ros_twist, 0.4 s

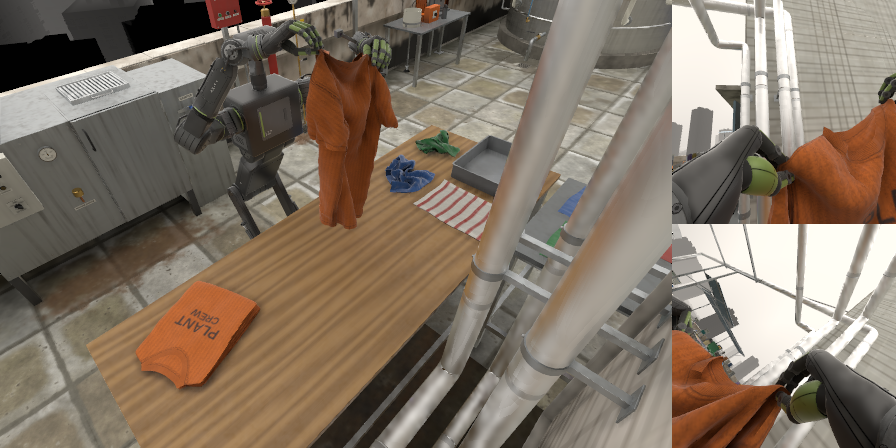R 524 -114 774, 80 43 -41, 17 51 85, 0, tips 15 45 122, 22 60 125, 4 60 125, -13 54 121, -28 56 109. L 517 135 666, 63 -65 -42, -64 -13 -76, 0, tips 14 -40 125, 21 -50 126, 5 -50 125, -12 -47 122, -28 -49 109. Base. Camera 1318 -796 1113, -54 49 -68, 70 72 -4

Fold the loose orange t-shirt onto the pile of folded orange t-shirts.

right_twist: {linear: {x: 0.012, y: -0.017, z: -0.006}, angular: {x: 0.02, y: 0.04, z: -0.33}}
right_gripper: {position: 0.000}
right_thumb: {thumb_x: 0.000, thumb_y: 0.000, thumb_z: 0.000}
right_index: {index_x: 0.000, index_y: 0.000, index_z: 0.000}
right_middle: {middle_x: 0.000, middle_y: 0.000, middle_z: 0.000}
right_ring: {ring_x: 0.000, ring_y: 0.000, ring_z: 0.000}
right_little: {little_x: 0.000, little_y: 0.000, little_z: 0.000}
left_twist: {linear: {x: 0.011, y: 0.014, z: 0.052}, angular: {x: 0.47, y: -0.16, z: 0.23}}
left_gripper: {position: 0.000}
left_thumb: {thumb_x: 0.000, thumb_y: 0.000, thumb_z: 0.000}
left_index: {index_x: 0.000, index_y: 0.000, index_z: 0.000}
left_middle: {middle_x: 0.000, middle_y: 0.000, middle_z: 0.000}
left_ring: {ring_x: 0.000, ring_y: 0.000, ring_z: 0.000}
left_little: {little_x: 0.000, little_y: 0.000, little_z: 0.000}
cmd_vel: {linear: {x: 0.000, y: 0.000}, angular: {z: 0.000}}
